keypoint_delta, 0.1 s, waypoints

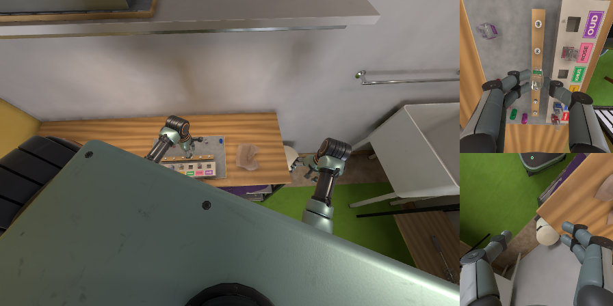R 342 702 234, 0 100 0, -76 0 65, 80, tips 0 -49 146, 12 48 146, -12 48 146. L -207 759 373, 0 100 1, 3 1 -100, 15, tips 0 18 145, 12 -16 147, -12 -14 146. Base. Head 22 64. Camera 865, 0 90 43, 100 0 0

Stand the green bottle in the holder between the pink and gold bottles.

R501500500501500497496500504t500500500i500500500m500500500 L492503453502499513500499483t500488496i500511496m500507497 B500500500 E500500
